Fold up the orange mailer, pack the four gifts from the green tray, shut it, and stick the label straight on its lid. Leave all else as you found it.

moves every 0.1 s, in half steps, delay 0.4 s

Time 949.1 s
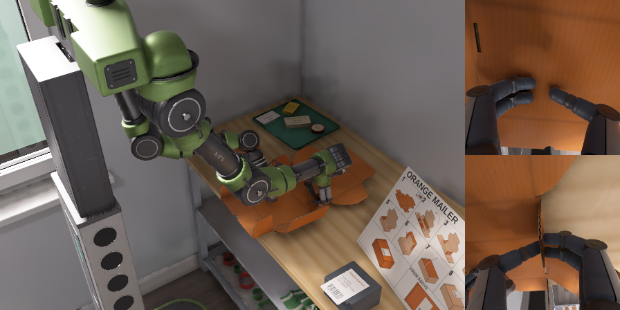C537 R552811593492600495548499412000t500493628i512509629m488508630e494737533 L511823612509599505549500413018t500517625i512483629m488481627e415748606

R485498500
hold
hold
R474498493501504504500 Lt500506504m500498503
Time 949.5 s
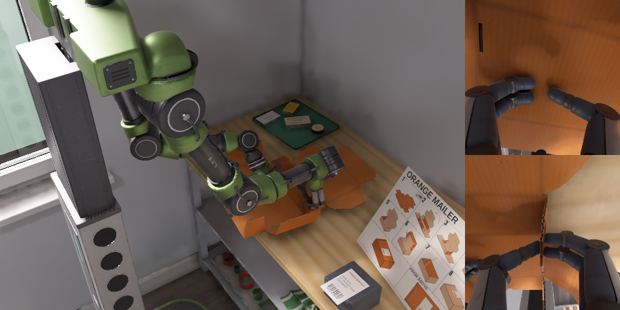C537 R547811590493600495548499412000t500493629i512511630m488507630e489740529 L511823613509599505549500413017t500516625i512481629m488481627e415748606

R458500482501510504500
R448500473501516504500
R446502472502516499500
R445512477512512476500
R447522480523504450500
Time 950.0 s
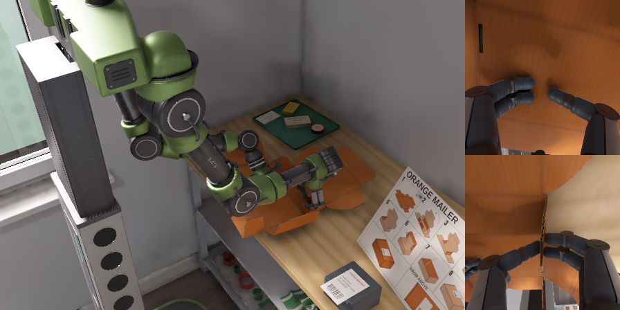C537 R546810589492600495546499411000t500493629i512511629m488507630e486742527 L511823613509599505549500413018t500516625i512481629m488481627e415748606

R448532482531500432500
R449542482531498427500
R462550485523498445500
R475552491514498466500 L500512500
